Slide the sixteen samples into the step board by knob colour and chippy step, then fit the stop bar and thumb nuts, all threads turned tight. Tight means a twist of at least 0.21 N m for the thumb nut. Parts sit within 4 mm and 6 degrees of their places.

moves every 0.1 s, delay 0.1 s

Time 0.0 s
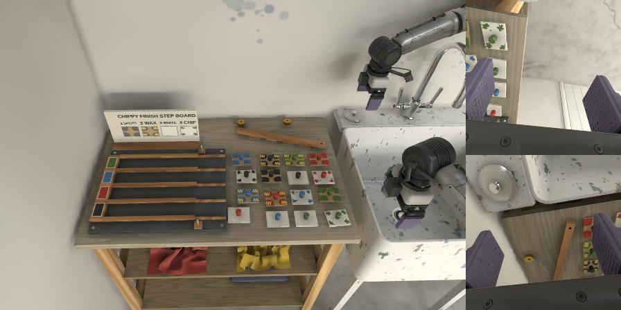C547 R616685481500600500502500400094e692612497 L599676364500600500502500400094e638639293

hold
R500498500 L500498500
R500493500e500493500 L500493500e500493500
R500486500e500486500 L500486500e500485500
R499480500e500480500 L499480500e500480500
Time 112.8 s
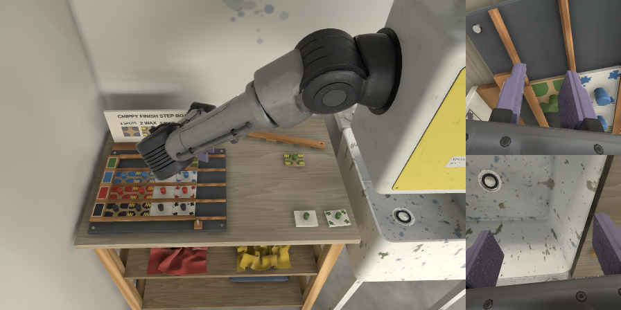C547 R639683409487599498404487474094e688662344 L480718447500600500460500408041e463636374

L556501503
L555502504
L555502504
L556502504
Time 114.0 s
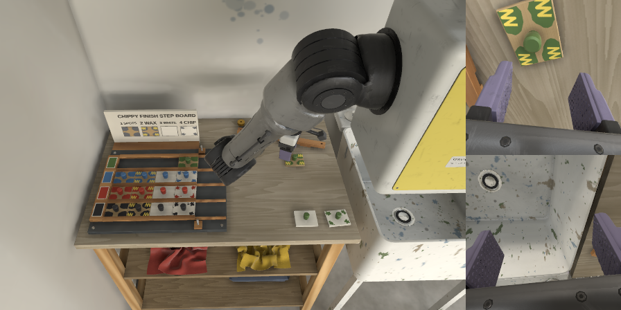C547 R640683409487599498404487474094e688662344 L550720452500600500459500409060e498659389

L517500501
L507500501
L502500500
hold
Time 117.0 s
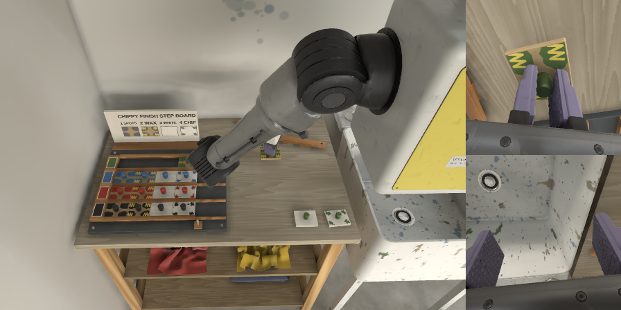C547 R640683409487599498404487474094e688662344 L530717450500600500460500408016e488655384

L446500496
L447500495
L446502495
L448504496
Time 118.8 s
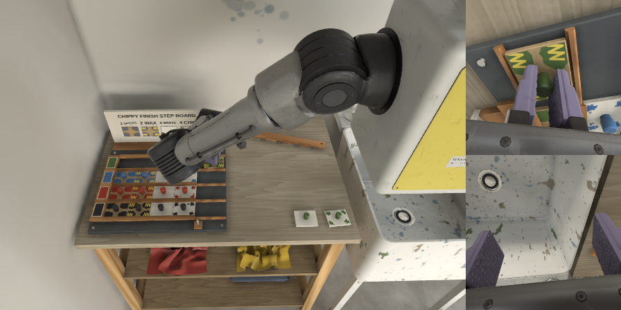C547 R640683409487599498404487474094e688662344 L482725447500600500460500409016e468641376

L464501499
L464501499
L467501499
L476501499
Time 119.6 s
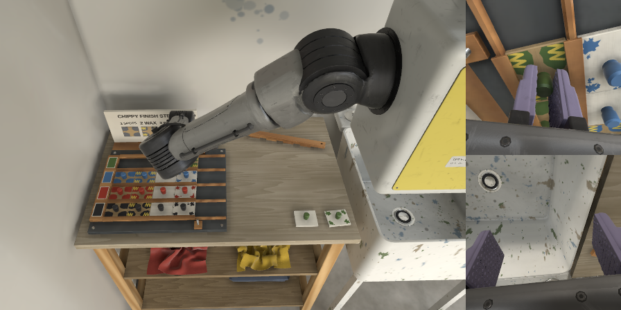C547 R640683409487599498404487474094e688662344 L460725446500600500460500408016e464637376

hold
hold
L500499500
hold
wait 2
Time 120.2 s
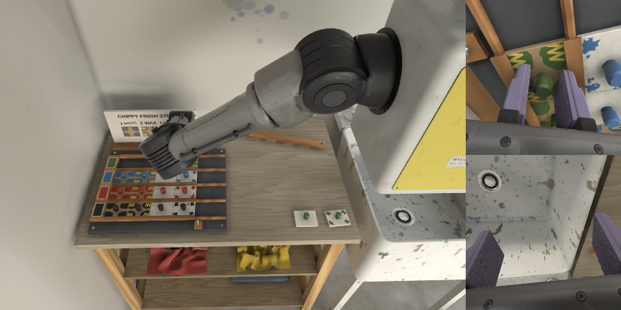C547 R640683409487599498404487474094e688662344 L460725446500600500460500408028e464637376

L506492499e494493499
L513485498500500500532
L524484499
L536488499
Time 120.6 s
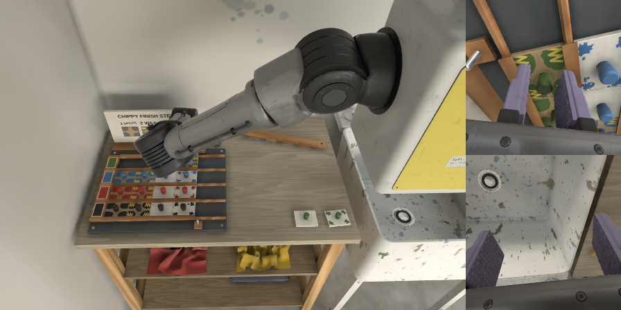C547 R639683409487599498404487474094e688662344 L464721446500600500460500408028e462634375

L545492494
L548495487
L547498478
L545501472
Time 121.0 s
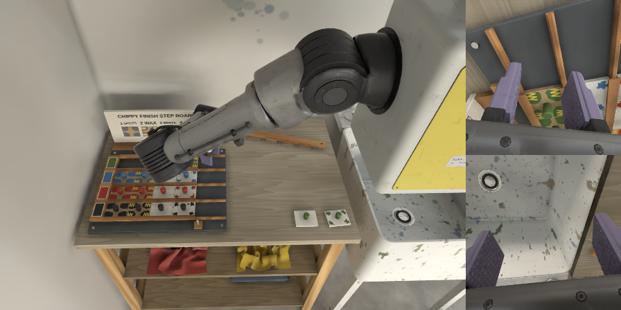C547 R640683409487599498404487474094e688662344 L483718442500600500460500408049e463635372

L544502470
L543501470
L543501470
L543502470
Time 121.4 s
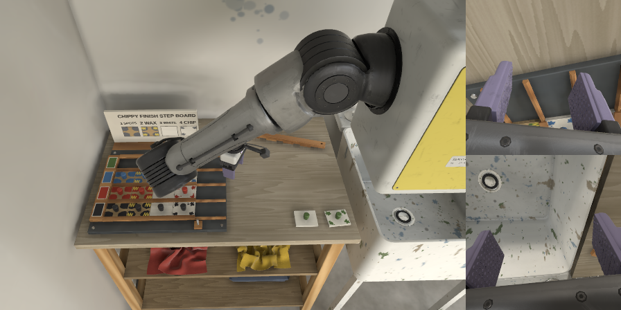C547 R640683409487599498404487474094e688662344 L502718429500600500460500408060e464638365

L543502470e511512489
L544502470
L543501471
L543502470
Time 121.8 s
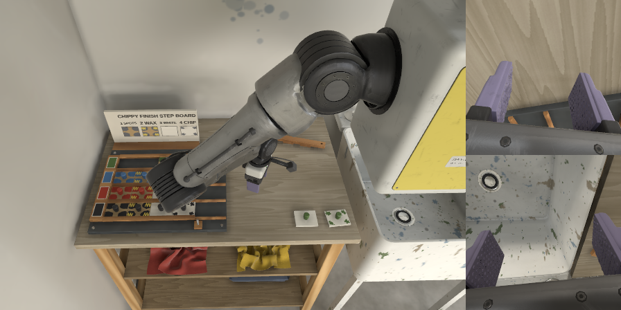C547 R639683409487599498404487474094e688662344 L522719416500600500460500408060e469644359

L543502470
L544502470
L544501471e524517488
L542501471
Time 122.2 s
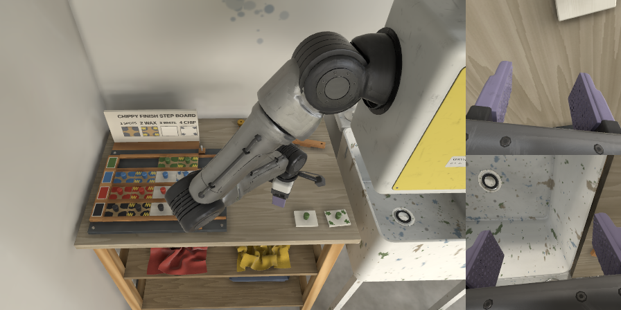C547 R640683409487599498404487474094e688662344 L541720402500600500460500408060e479651352

L537501474
L531501478
L522500485
L513500491
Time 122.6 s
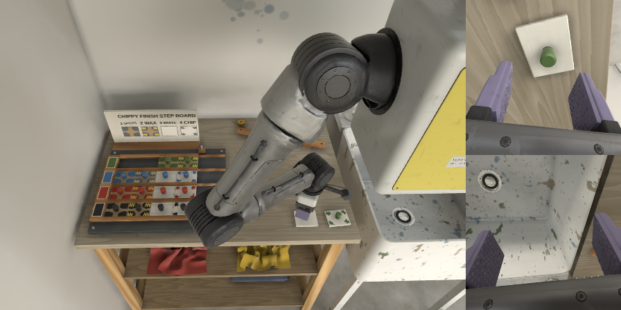C547 R640683409487599498404487474094e688662344 L556720392500600500460500408060e489657346

hold
L501500499
hold
hold
L498511502500501500472
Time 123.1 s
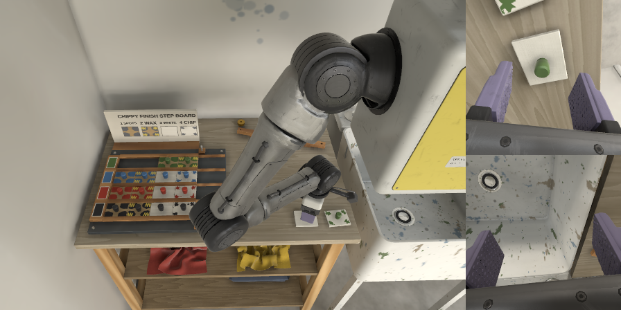C547 R640683409487599498404487474094e688662344 L558720390500600500460500408060e492659345

L495521503
L496521502e501501504
L498515500e501501504
L500509500
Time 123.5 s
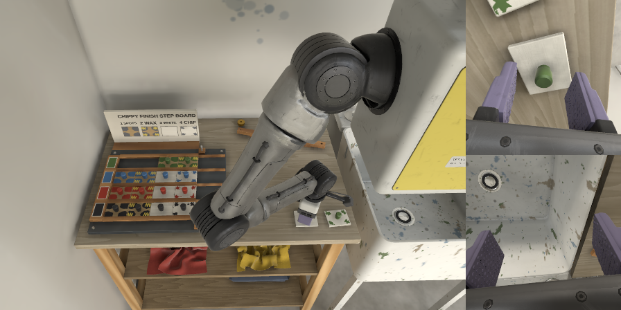C547 R640683409487599498404487474094e688662344 L557727391500600500459500409048e492659346

hold
hold
L499499500500499500468
hold
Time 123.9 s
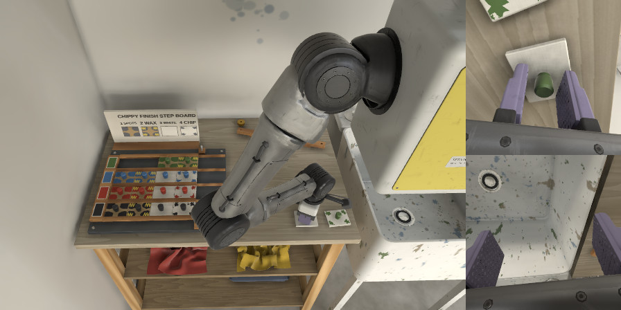C547 R640683409487599498404487474094e688662344 L557729391500600500459500409032e492659346

hold
hold
hold
hold
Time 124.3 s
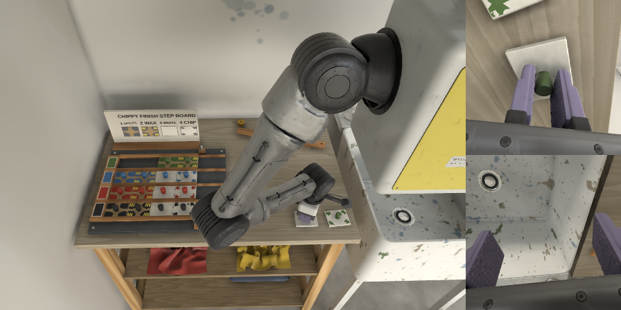C547 R640683409487599498404487474094e688662344 L556729391500600500460500408017e492659346

hold
hold
L500491500
L500481500
L496475503
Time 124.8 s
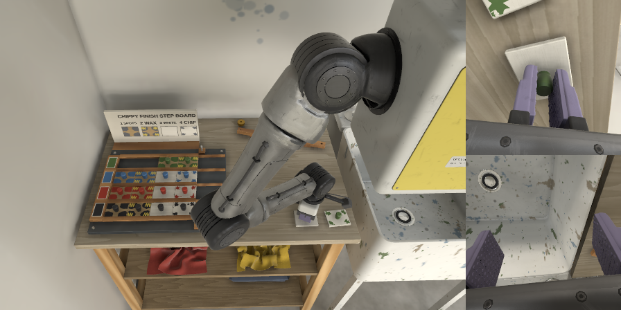C547 R640683409487599498404487474094e688662344 L557727391500600500460500408016e492659346

L490475508
L480483516
L470494523e478489515
L464499529e476486518
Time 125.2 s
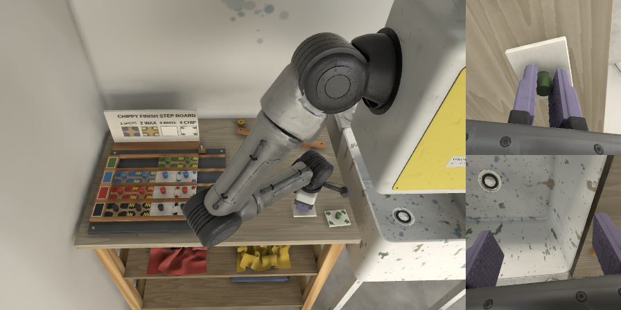C547 R640683409487599498404487474094e688662344 L552718394500600500460500408016e487656347

L460500532e476485518
L459501532
L459500532
L458500532
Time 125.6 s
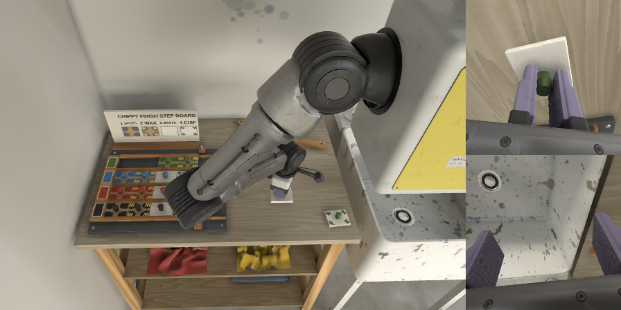C547 R640683409487599498404487474094e688662344 L535718408500600500460500408016e477650355

L458500532
L459500532
L459500532
L459500532
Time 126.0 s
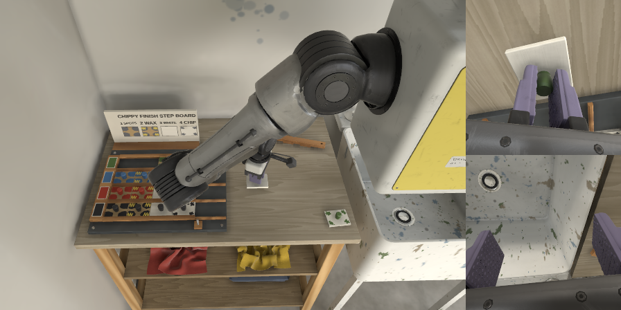C547 R640683409487599498404487474094e688662344 L517718422500600500460500408016e469644361

L459500532
L459502531
L460504531e496493519
L465506527
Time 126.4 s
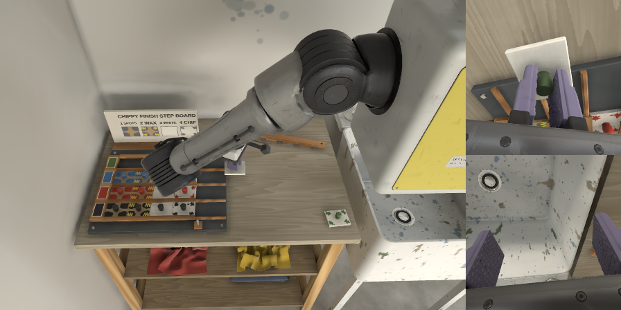C547 R640683409487599498404487474094e688662344 L499718436500600500460500408016e466640368

L472507522
L481506515
L489504509
L495502504
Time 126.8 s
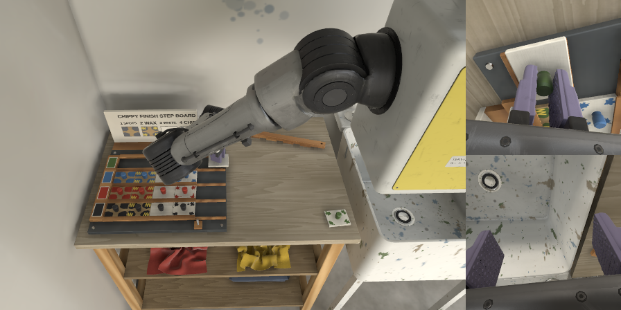C547 R640683409487599498404487474094e688662344 L486721446500600500460500408016e466639374

hold
hold
L497507500
L492513500
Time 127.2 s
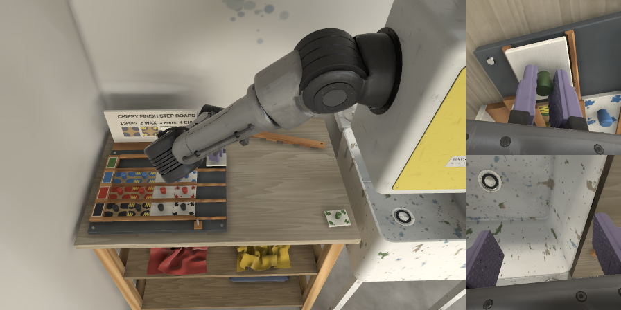C547 R640683409487599498404487474094e688662344 L485721447500600500460500408016e467639375

L485511499
L478505499
L469501500
L463501499
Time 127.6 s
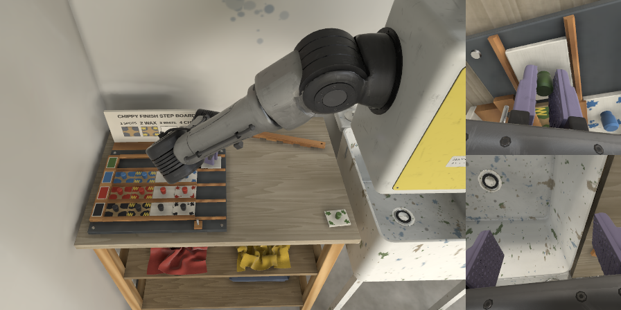C547 R640683409487599498404487474094e688662344 L479725447500600500460500408016e467640376

L463501499
L468501499
L476501499
L485501500500500501512
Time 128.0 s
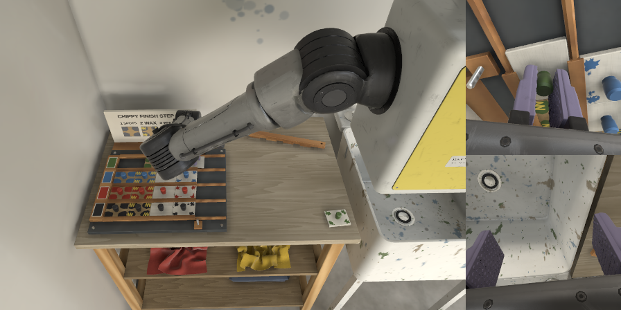C547 R639683409487599498404487474094e688662344 L464725446501600500460500408016e465637376

L494501500
L499501500
hold
hold
